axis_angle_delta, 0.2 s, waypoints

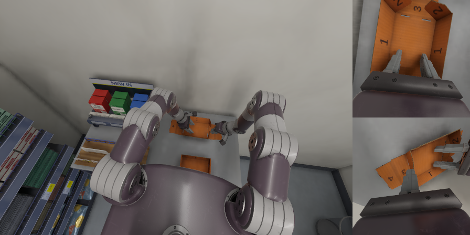R 491 -118 61, 22 46 -86, -5 88 46, 0. L 508 18 20, 6 -52 -85, -100 -5 -4, 50. Base. Camera 8 14 930, 52 11 -85, 21 -98 0

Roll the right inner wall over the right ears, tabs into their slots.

right position: 1.0 -1.3 0.8; rotation: -0.46 -0.83 -0.31 4.8
left position: 0.0 0.0 -1.0; rotation: 0.46 -0.89 -0.02 1.0; gripper: 5.0
base: 0.0 0.0 0.0
